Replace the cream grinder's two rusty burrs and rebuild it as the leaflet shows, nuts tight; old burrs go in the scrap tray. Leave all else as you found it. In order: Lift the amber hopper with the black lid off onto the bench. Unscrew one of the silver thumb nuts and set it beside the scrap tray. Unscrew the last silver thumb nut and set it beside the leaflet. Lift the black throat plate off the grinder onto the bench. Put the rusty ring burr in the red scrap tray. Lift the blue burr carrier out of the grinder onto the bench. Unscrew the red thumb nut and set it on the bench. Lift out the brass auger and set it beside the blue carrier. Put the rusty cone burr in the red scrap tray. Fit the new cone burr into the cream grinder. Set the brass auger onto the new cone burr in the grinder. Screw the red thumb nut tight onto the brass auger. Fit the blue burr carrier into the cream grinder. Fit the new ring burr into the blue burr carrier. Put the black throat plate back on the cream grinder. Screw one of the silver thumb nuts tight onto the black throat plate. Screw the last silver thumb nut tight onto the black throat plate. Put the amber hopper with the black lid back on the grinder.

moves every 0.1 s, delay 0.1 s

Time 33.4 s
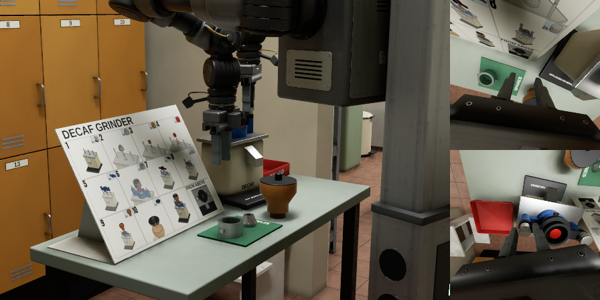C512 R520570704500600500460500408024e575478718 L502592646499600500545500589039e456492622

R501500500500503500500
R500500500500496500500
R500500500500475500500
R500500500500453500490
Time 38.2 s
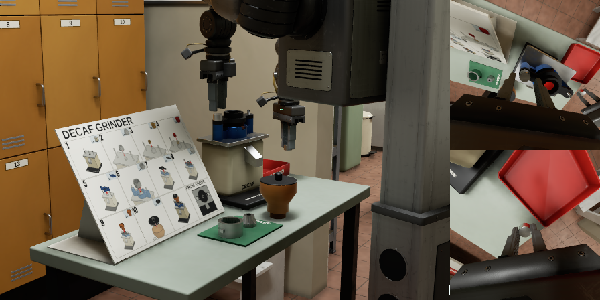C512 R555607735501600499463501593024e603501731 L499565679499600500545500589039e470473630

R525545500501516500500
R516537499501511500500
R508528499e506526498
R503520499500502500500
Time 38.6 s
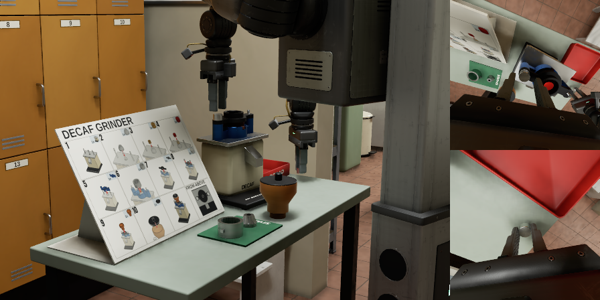C512 R562623735500600500479500598024e608512731 L499565679499600500545500589039e470473630

R501515500
hold
R500503500
hold
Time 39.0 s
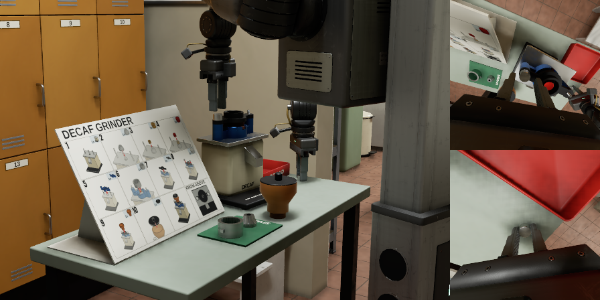C512 R562626735500600500480500598024e608516731 L499565679499600500545500589039e470473630

hold
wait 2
L500502500
R500502499500500500515 L500505500
L500510500500500499500
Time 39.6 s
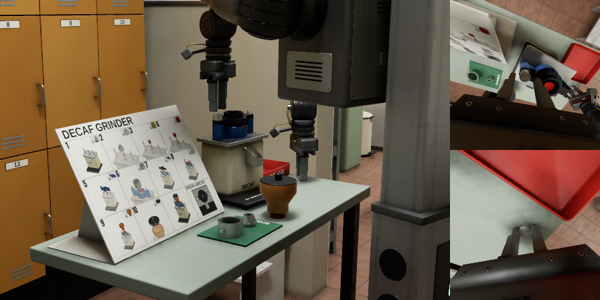C512 R562626735501600500480500598024e608516731 L499566679499600500545500589039e470474630

L500513501
L499512501
L499508500500500500479
hold
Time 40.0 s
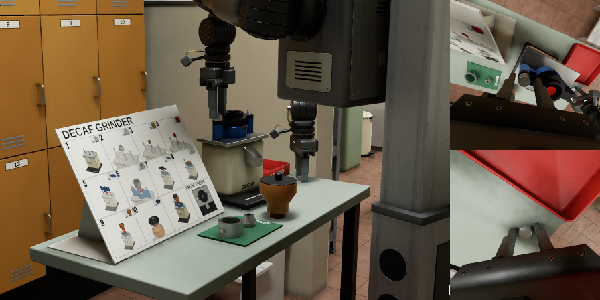C512 R562627735501600500480500598039e608516731 L499570679500600500545500589039e469477631

R500499500
hold
hold
hold
R500498500 L500500500500496500491
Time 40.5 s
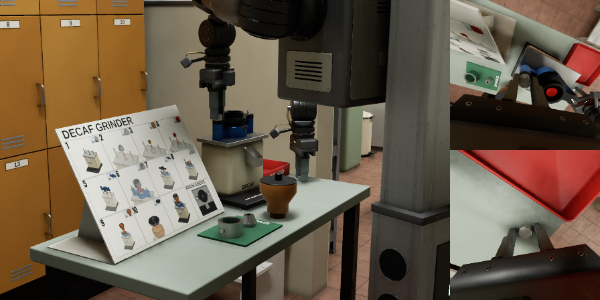C512 R562627735501600500480500598039e608516731 L499570679500600500545500589024e469477631

R500492500 L500500500500475500500
R500485500 L500500500500452500500e498507501
R500478500 L500500500500438500500e500501501
R500473499500499500500 L501500500500436500500e501499501
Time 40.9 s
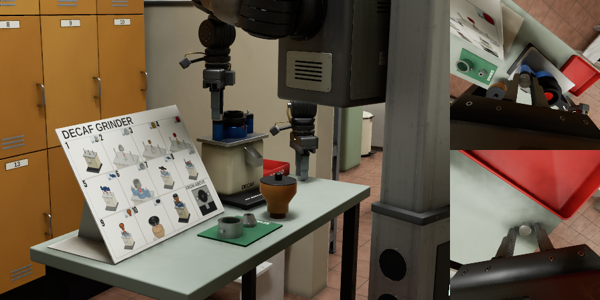C512 R562623735500600500480500598039e609512732 L499570679500600500504500600024e469479631

R497469496500496500500 L501500501500435500500e502498501
R495467492500490500534 L500500501500435500500e500501500
R489465484500480500500 L500500501500435500500e500500500
R484463478500471500500 L500500501500435499500e500500500
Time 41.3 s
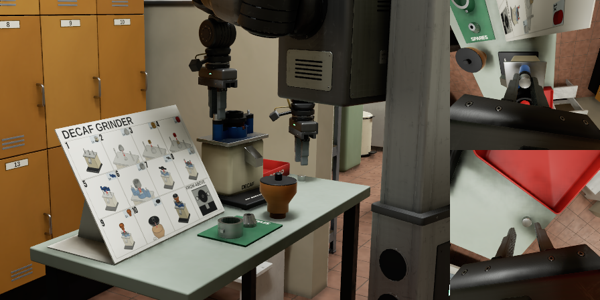C512 R561610732500600500471500596039e610503733 L499570679500600500424500565024e469479631

R480463473499466500500 L500500501500435499500e500499500
R481466473499466499500 L500500502500435500500e500501500
R485473479500473499500 L499500502500435500500e500501500
R490481486500481500500 L499500502500435500500e501498500
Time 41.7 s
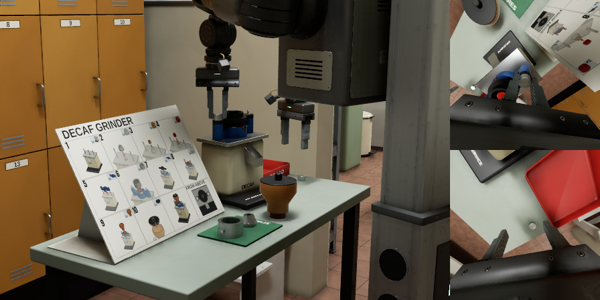C512 R554596722500600500432500573073e603492731 L500570679500600500402500481024e469479631

R495490494499490500500 L499500502500435500500e500499500
L499500502500436500500e500499500
L499500501500435500500e500500500
R500501500 L498500501500436500500e500500500
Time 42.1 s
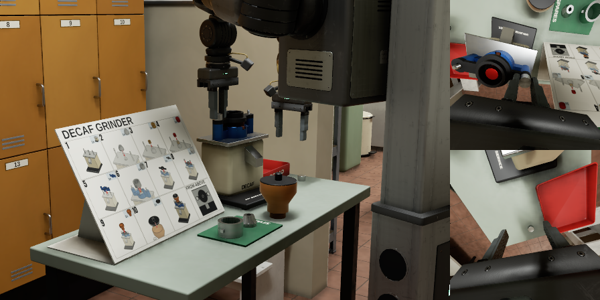C512 R552592720500600500423500564073e602490731 L500570679500600500453500412024e469478631

L498500501500435500500e500501500
L498500501500435500500e500500500
L498500500500435500500e500500500
L498500500500435500500e501497500
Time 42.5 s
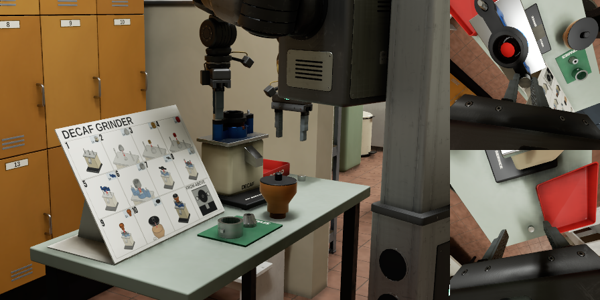C512 R552592720500600500423500564073e602490731 L500570679500600500529500404024e469479631

L498500500500436500500
L498500500500439500510e502498501
L499500500499459500507
L499500499
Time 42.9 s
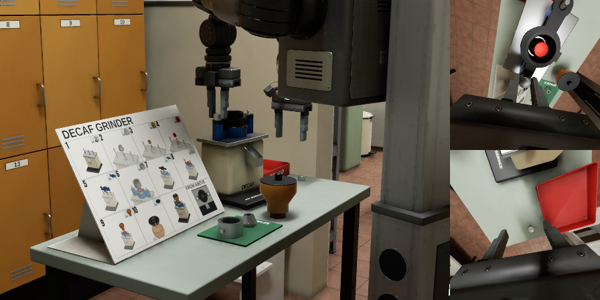C512 R552592720500600500423500564073e602490731 L500570679500600500595500469024e469478631

L500500500500497500500
L500500500500504500500
L500499500500525500500
L500499499500548500500e505487500
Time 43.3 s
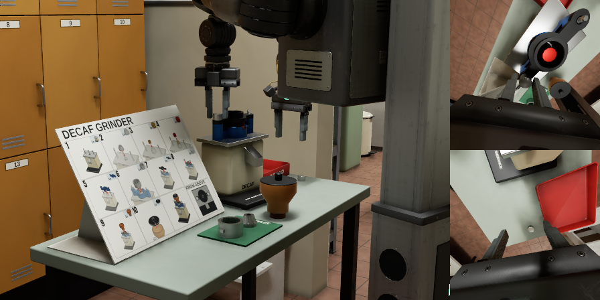C512 R552592720500600500423500564073e602490731 L499570679500600500596500471031e470477631

L500500499500561500500
L500500500500564500500
L500500500500565500500e509484501
L500500500501565500500
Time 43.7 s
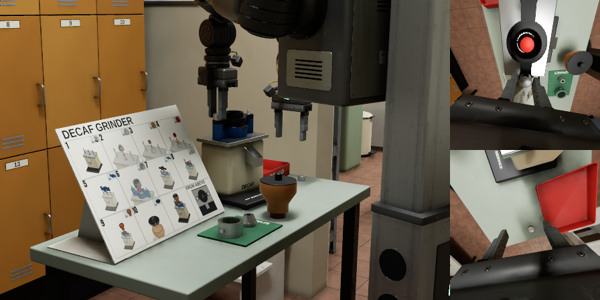C512 R552592720500600500423500564073e602490731 L499570679500600499544500410031e473472631

L500499500501565500500
L500499500500565500500e511484501
L500500500500564500500
L500500500500563500500e506492500
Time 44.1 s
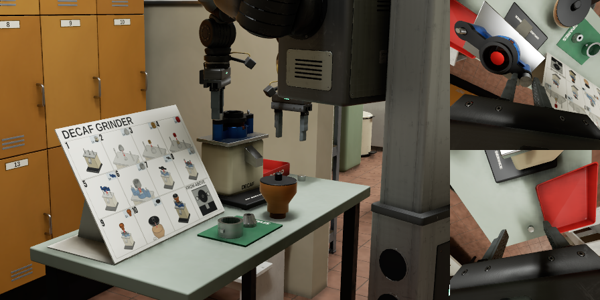C512 R552592720500600500423500564073e602490731 L499570679500600500456500410031e477465632

L500500499500564500500e501498499
L500500499500564500500e500499499
L500500500500565500500e499501500
L500500500500565500500e499500500
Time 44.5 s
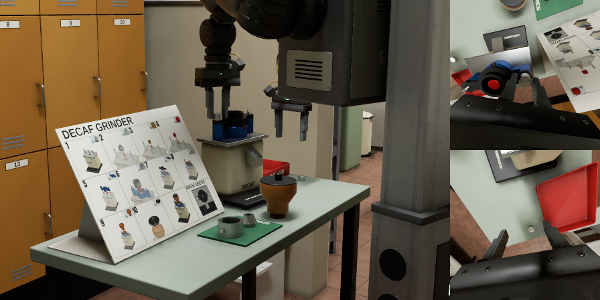C512 R552592720500600500423500564073e602490731 L499570679500600500403500477031e477465632

L500500500500565500500e499499499
L500499500500564500500e499499499
L500500500500564500500
L500500500500564500500e500500500
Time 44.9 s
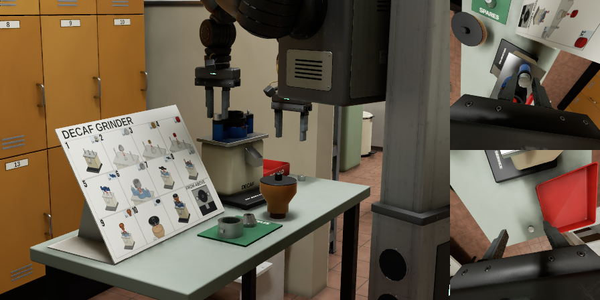C512 R552592720500600500423500564073e602490731 L499570679500600500421500562031e478464632

L500500499500565500500e498502499
L500500500500564499500e498501499
L499500500500564500500
L500500500500561500487
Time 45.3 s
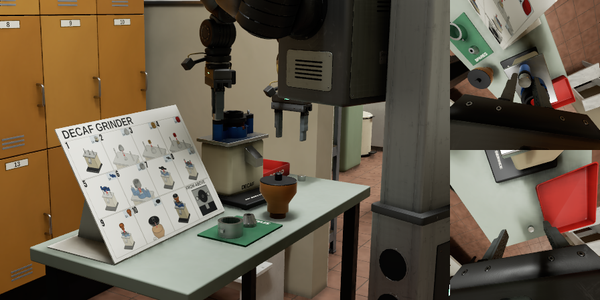C512 R552592720500600500423500564073e602490731 L499570679500600500499500600031e478464632

L501499500500540500500
L501499500500517500500
hold
hold
